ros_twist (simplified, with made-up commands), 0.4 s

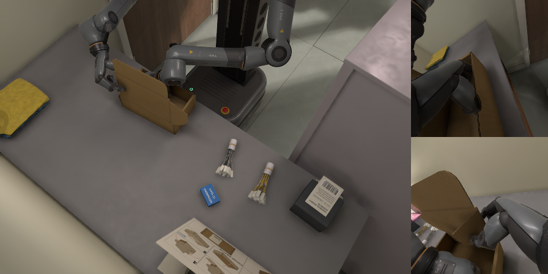R 628 -24 153, -13 83 -54, 99 15 -1, 16, tips 16 17 123, 24 55 123, 6 44 70, -13 40 62. L 513 -1 16, -3 -3 -100, -28 96 -2, 64, tips 17 9 122, 28 -98 126, 6 -44 75, -13 -40 67. Base. Camera 1023 601 1146, -37 -26 -89, -59 81 1

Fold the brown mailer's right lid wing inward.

right_twist: {linear: {x: 0.000, y: 0.000, z: 0.000}, angular: {x: 0.00, y: 0.00, z: 0.00}}
right_gripper: {position: 0.000}
right_thumb: {thumb_x: 0.001, thumb_y: 0.024, thumb_z: -0.004}
right_index: {index_x: -0.002, index_y: -0.025, index_z: -0.007}
right_middle: {middle_x: 0.000, middle_y: 0.000, middle_z: -0.007}
right_ring: {ring_x: 0.000, ring_y: 0.003, ring_z: -0.005}
left_twist: {linear: {x: 0.000, y: 0.000, z: 0.000}, angular: {x: 0.00, y: 0.00, z: 0.00}}
left_gripper: {position: 0.049}
left_thumb: {thumb_x: 0.000, thumb_y: 0.000, thumb_z: 0.000}
left_index: {index_x: 0.002, index_y: 0.003, index_z: 0.000}
left_middle: {middle_x: 0.000, middle_y: 0.000, middle_z: 0.000}
left_ring: {ring_x: 0.000, ring_y: 0.000, ring_z: 0.000}
cmd_vel: {linear: {x: 0.000, y: 0.000}, angular: {z: 0.000}}
